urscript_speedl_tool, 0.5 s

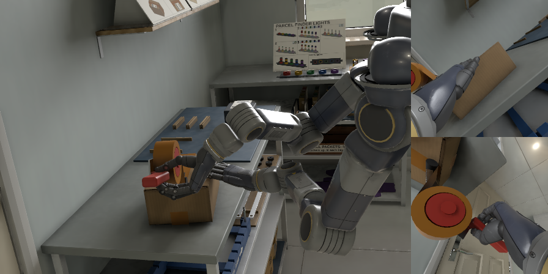R -153 454 1049, -99 1 12, -1 99 -15, 15, tips 22 34 124, 21 64 126, 4 62 126, -12 60 119, -30 57 109. L -18 631 1292, -56 77 32, 66 64 -40, 30, tips 55 -104 74, 27 -144 97, 5 -154 102, -17 -145 97, -40 -123 85. Base. Camera 668, -4 33 94, 99 11 0

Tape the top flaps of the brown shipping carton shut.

speedl(in_tool([-0.056, 0.068, -0.001, 0.00, 0.01, -0.47]), a=5) # right
rq_move(255) # right
set_thumb([-0.008, -0.003, 0.001]) # right
set_index([-0.001, -0.004, -0.003]) # right
set_middle([0.000, 0.000, 0.000]) # right
set_ring([-0.001, 0.002, 0.002]) # right
set_little([0.004, -0.001, -0.001]) # right
speedl(in_tool([-0.001, 0.000, 0.000, 0.00, 0.00, 0.00]), a=5) # left
rq_move(181) # left
set_thumb([0.000, 0.000, 0.000]) # left
set_index([0.000, -0.004, -0.005]) # left
set_middle([0.000, 0.000, 0.000]) # left
set_ring([0.000, 0.000, 0.000]) # left
set_little([-0.001, 0.002, 0.003]) # left
set_base([0.000, 0.000, 0.000])
